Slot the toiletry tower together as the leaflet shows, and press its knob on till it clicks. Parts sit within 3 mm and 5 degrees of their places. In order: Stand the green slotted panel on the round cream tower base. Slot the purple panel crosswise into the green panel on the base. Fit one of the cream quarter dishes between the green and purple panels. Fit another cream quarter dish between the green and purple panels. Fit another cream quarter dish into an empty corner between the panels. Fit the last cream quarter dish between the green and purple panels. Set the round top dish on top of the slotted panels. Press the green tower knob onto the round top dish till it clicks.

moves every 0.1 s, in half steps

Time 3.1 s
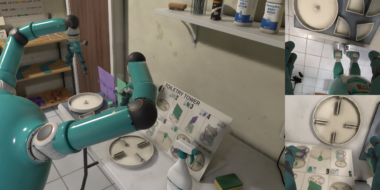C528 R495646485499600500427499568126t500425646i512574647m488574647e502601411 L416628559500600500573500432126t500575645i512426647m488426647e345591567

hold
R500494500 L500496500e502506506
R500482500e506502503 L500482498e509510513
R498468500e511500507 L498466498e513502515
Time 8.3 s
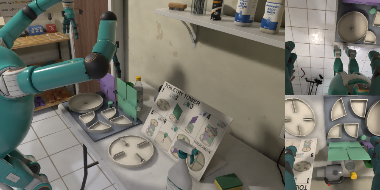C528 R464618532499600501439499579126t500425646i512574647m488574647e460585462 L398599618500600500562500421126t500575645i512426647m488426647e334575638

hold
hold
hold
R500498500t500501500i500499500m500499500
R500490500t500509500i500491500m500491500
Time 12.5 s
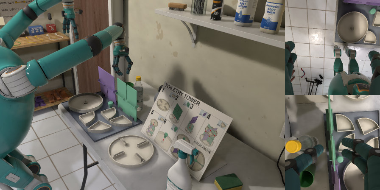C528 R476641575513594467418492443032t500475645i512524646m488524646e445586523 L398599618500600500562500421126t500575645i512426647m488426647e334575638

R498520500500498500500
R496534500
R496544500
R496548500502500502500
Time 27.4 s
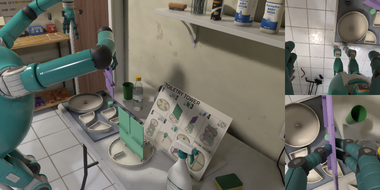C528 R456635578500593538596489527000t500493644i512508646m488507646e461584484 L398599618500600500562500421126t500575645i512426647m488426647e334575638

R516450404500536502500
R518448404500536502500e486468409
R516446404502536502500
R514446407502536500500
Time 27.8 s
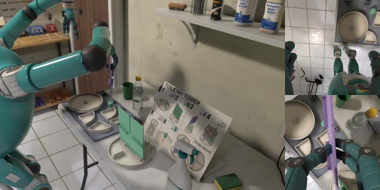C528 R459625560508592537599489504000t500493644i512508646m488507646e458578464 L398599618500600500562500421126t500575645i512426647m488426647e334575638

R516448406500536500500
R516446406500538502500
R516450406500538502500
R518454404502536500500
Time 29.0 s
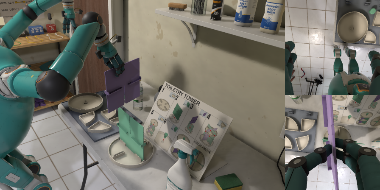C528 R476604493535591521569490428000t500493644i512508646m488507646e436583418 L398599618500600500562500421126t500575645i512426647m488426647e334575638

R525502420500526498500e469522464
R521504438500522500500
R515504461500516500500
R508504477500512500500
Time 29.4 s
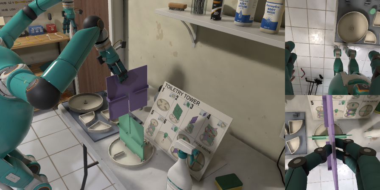C528 R481605481538591516558490419000t500493644i512508646m488507646e431587412 L398599618500600500562500421126t500575645i512426647m488426647e334575638

hold
hold
hold
R502506500498500500500
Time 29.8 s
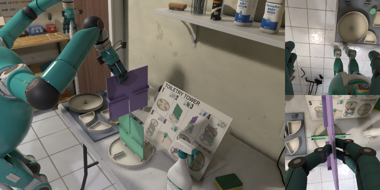C528 R481605481538591515556490418000t500493644i512508646m488507646e430587412 L398599618500600500562500421126t500575645i512426647m488426647e334575638

R506510500498500502500
R506510500
R504508500
R500520500
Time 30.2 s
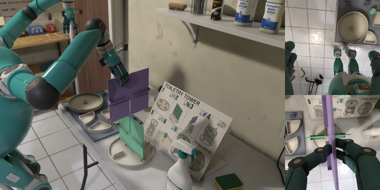C528 R482607481537592514556490418000t500493644i512508646m488507646e430587412 L398599618500600500562501421126t500575645i512426647m488426647e334575638

R500536500
R502560500
R502580502500498500500
R502590504
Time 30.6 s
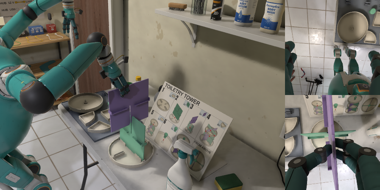C528 R482622481537592514557490418000t500493644i512508646m488507646e427588409 L398599618500600500562500421126t500575645i512426647m488426647e334575638

R500584504500500500500
R500562502e491508493
R500542500
R500530500i500474485
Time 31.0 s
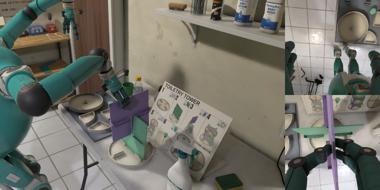C528 R482634481537592514557490418000t500493644i512508646m488507646e425589408 L398599618500600500562501421126t500575645i512426647m488426647e334575638

R500532500
R502540502
R504548504498500502500
R506552505
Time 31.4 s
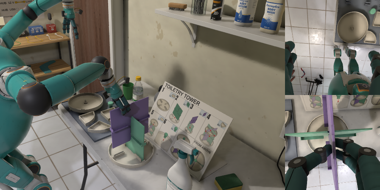C528 R483644482536593513557490418000t500493644i512508646m488507646e425589408 L398599618500600500562500421126t500575645i512426647m488426647e334575638

R506550505498500502500
R502538504
R500524502
R500510500
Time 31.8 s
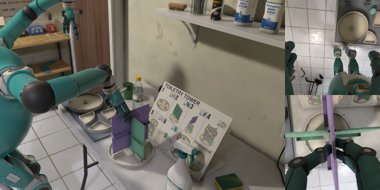C528 R484651482535593513557490418000t500493644i512508646m488507646e427588410 L398599618500600500562501421126t500575645i512426647m488426647e334575638

hold
hold
R498504498502500498500
R498508496
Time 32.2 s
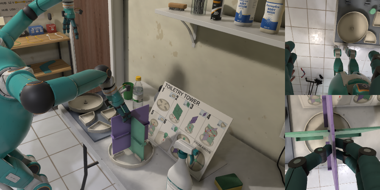C528 R484652482535593513557490418000t500493644i512508646m488507646e427588409 L398599618500600500562501421126t500575645i512426647m488426647e334575638

R498508496
R498506498
R498512500
R500518500502498500500
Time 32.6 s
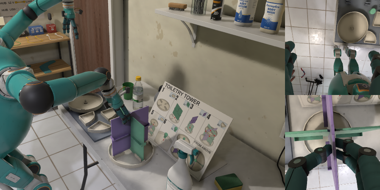C528 R483655482535593513557490418000t500493644i512508646m488507646e427588409 L398599618500600500562500421126t500575645i512426647m488426647e334575638

R500520500
R500520500
R500516500
R500510500
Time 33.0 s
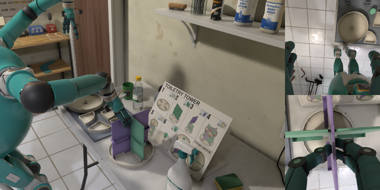C528 R484658482536592514557491419000t500493644i512508646m488507646e427588410 L398599618500600500562501421126t500575645i512426647m488426647e334575638

Rt500528482
R498506498
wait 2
Rt500515492i500486493m500487494
Rt500501500i500499500m500499500
Rt500499500i500501500m500501500
Rt500498500i500503500m500503500
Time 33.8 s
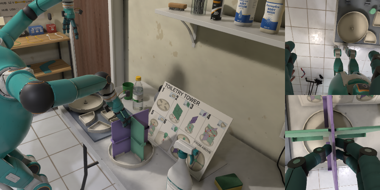C528 R483658482536592514557491419001t500491645i512510647m488509647e427588410 L398599618500600500562500421126t500575645i512426647m488426647e334575638

Rt500497500i500503500m500503500
R500504500t500494500i500506500m500506500
Rt500493500
hold
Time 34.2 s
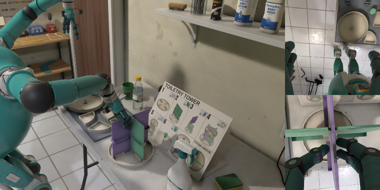C528 R483659482535592514557491419013t500485645i512515647m488514646e427588410 L398599618500600500562501421126t500575645i512426647m488426647e334575638

Rt500497501m500502500
hold
R500494500t500492501i500508500m500509500e500508498
R500484500t500492500
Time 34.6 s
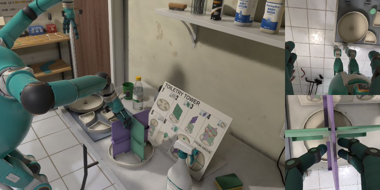C528 R483658482536592514557491419022t500480646i512519647m488519647e427589409 L398599618500600500562500421126t500575645i512426647m488426647e334575638

R500466500i500507500
R500446500
R489436513498506504500
R471442535495516512500
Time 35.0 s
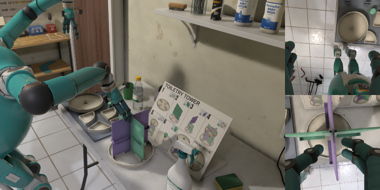C528 R482648483535593514556491418031t500475646i512524647m488524647e427589409 L398599618500600500562501421126t500575645i512426647m488426647e334575638

R454472556493522517500t500501500i500499500m500499500
R445514567494520519500t500510497i500492498m500493498
R443548565495518516500t500503500i500496500m500497500
R449566558497518514500t500508498i500494499m500494499
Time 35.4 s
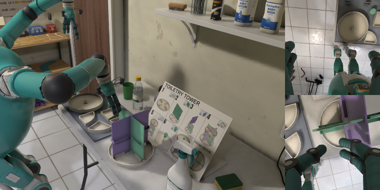C528 R470651497523597504543494410022t500480644i512519646m488520646e439586420 L398599618500600500562501421126t500575645i512426647m488426647e334575638

R450574556497516514500t500517494i500486496m500486496
R452576556499514514500t500502500i500498500m500498500e554500570
R450574556499514512500t500494502i500503501m500503501
R449570558499516512500t500489504
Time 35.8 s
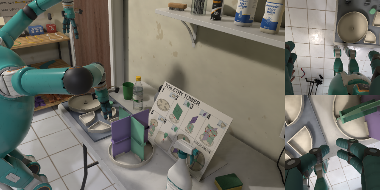C528 R459667509514599501533496406016t500483644i512516646m488517646e451586435 L398599618500600501562501421126t500575645i512426647m488426647e334575638

R448570556499516514500
R452564554501514512500
R460558545501514512500
R469552537501512512500e522520552
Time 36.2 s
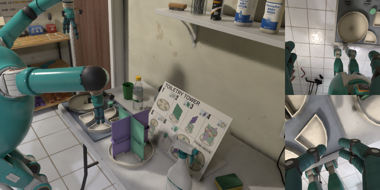C528 R448681519504600499522498403022t500480645i512518646m488519646e459592451 L398599618500600501562501421126t500575645i512426647m488426647e334575638

R482542524503510508500e513514535
R491528511502506504500
R496518502500504504500
hold
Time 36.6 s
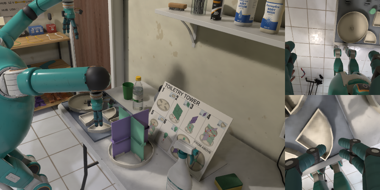C528 R447687522500600500518500402022t500480645i512518646m488519646e461594456 L398599618500600500562501421126t500575645i512426647m488426647e334575638

hold
hold
R504514500502498500500
R508530499502496500500t500504500i500497500m500497500
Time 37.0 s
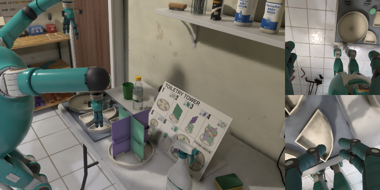C528 R447689522500600500519500402022t500480645i512518646m488519646e462595456 L398599618500600500562500421126t500575645i512426647m488426647e334575638

R506544500i500496500
R504546500500498500500t500504500m500496500
R502538500t500501500i500500501m500501500
R500524500t500506498i500496499m500496499
